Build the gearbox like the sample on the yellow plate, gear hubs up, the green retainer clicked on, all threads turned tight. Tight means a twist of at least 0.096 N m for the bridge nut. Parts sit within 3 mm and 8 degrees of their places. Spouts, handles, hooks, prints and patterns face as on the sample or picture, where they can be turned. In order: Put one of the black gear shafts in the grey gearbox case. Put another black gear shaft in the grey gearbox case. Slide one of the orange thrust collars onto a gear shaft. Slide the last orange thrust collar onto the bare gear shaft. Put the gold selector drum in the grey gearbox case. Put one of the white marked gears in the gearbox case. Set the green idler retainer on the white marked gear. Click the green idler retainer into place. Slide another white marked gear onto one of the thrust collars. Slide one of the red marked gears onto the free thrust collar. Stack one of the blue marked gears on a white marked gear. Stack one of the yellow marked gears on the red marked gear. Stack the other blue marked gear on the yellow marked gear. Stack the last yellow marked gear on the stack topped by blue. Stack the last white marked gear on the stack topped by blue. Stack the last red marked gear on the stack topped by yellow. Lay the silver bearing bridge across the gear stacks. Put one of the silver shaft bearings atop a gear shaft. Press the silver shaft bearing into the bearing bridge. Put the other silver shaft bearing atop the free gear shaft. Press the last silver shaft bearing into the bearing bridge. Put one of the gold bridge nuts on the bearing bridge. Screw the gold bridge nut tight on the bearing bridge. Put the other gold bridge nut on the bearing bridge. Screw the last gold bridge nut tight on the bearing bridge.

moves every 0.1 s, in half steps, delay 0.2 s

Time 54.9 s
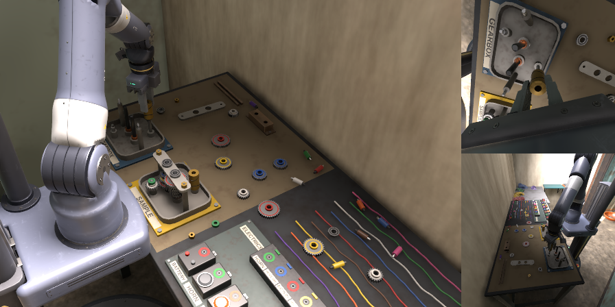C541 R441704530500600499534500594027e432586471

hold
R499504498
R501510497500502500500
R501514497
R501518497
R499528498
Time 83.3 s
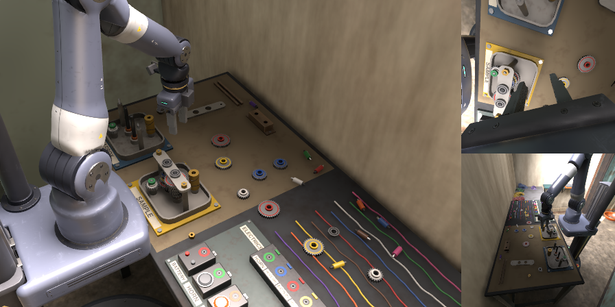C541 R469696495499600501539500592044e438576446

R590538447
R590540447
R590542447
R587542451499502498500
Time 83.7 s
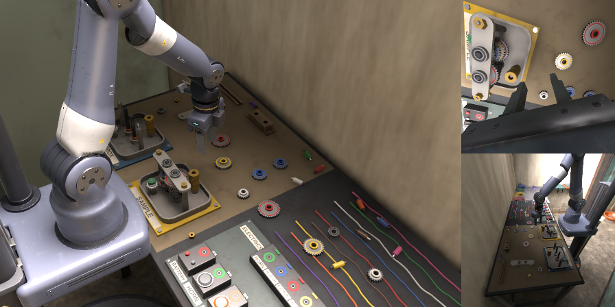C541 R491704482499600501539500592044e453580447

R582546454
R566558462
R547566473
R524556485
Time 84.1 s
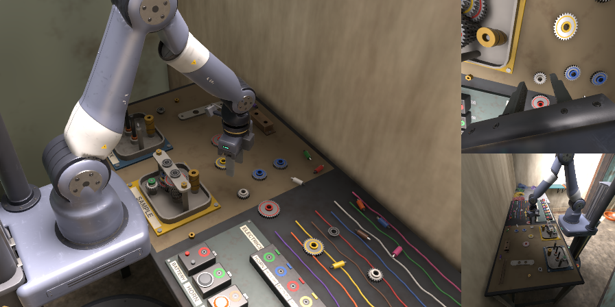C541 R508715472499600500540500592044e468587448

R508536493
R501516497
hold
hold
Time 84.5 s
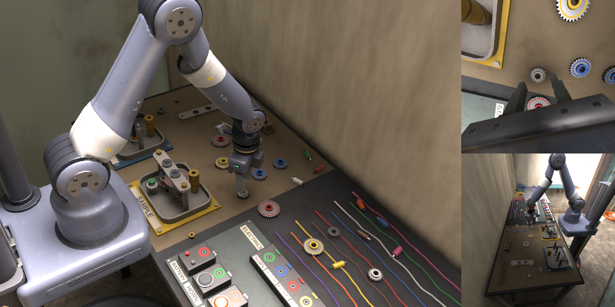C541 R511724470499600500540500592044e475592450

hold
hold
R497500499
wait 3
R498508501
R499520498
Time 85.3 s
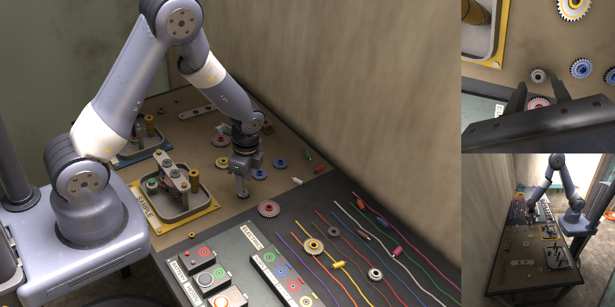C541 R511724470500600500540500592044e475592450

R499530498
R499534498
R499528498
R499520498
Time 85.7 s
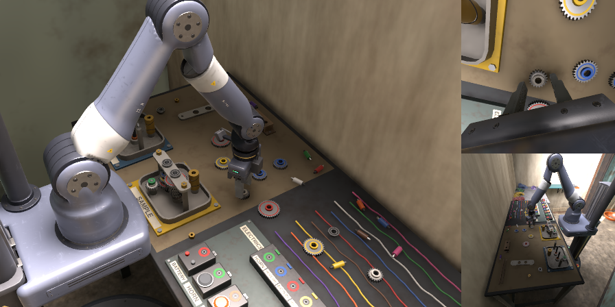C541 R511730471500600500540500592044e479596452

R499512498
hold
hold
R499498498500500500460
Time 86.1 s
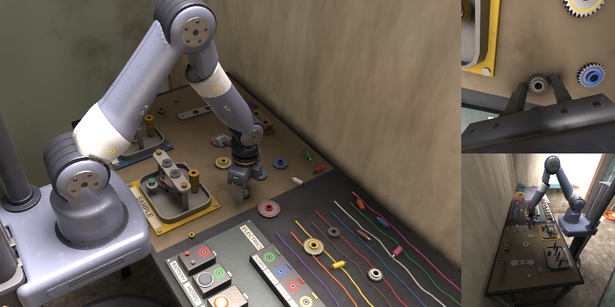C541 R511733470500600500540500592044e481598453

R499498498500500500460
R499498498500500500460
R499498498500500500464
hold
hold
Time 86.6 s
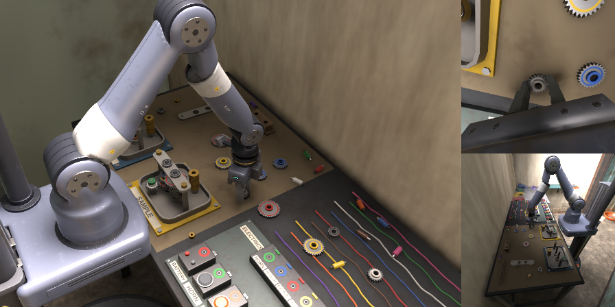C541 R511733470499600500540500592031e480598453

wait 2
R500488500
R498472501
R491450505
R479436511
R455442526
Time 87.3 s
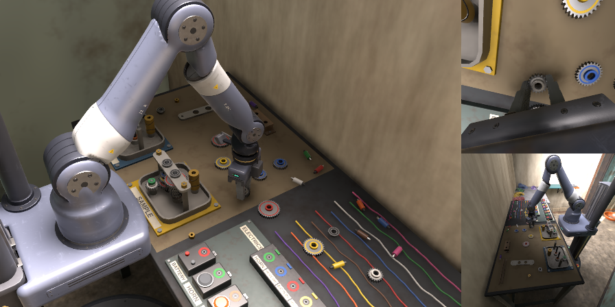C541 R511729471499600500540500592031e476594451

R433456541500498500500
R418468551
R413472554
R411472555
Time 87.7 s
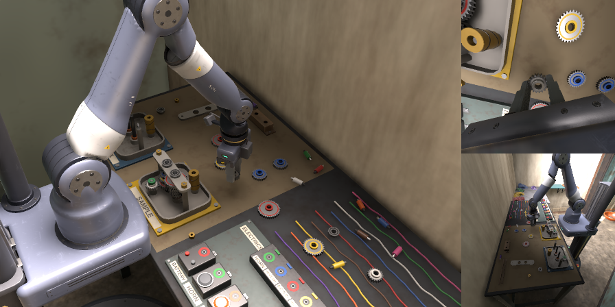C541 R502718476500600500540500592031e467587451

R413472554
R410470556
R411472555
R411472555501498502500
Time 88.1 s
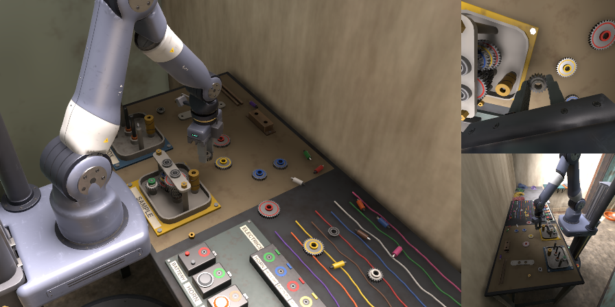C541 R481712490500600500539500592031e450582455

R410472556
R411472555
R412472556
R412472556
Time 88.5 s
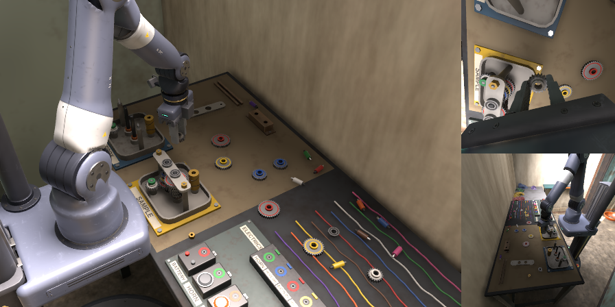C541 R461706501500600499538500592031e439579456

R413474554501498502500
R418480551
R427486546
R441496538
